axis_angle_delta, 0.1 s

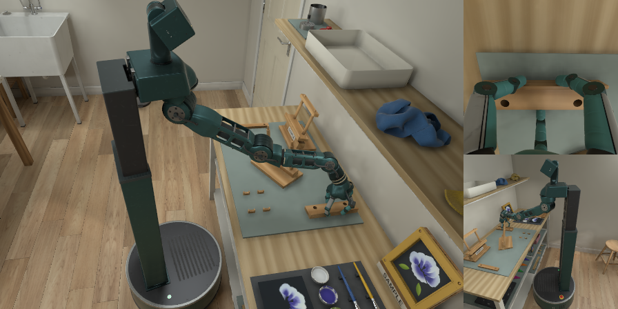R 626 -352 34, -2 -13 -99, -75 66 -7, 67, tips 0 -37 152, 32 19 152, -45 26 153. Base. Camera -144 -913 1035, 33 68 -66, 92 -39 6

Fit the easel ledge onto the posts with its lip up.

position: -0.1 0.0 0.1; rotation: -0.55 0.83 -0.02 0.3; gripper: 5.2; thumb: 0.0 0.4 -0.1; index: -0.6 -0.4 -0.2; middle: 1.7 -1.0 -0.2
base: 0.0 0.0 0.0
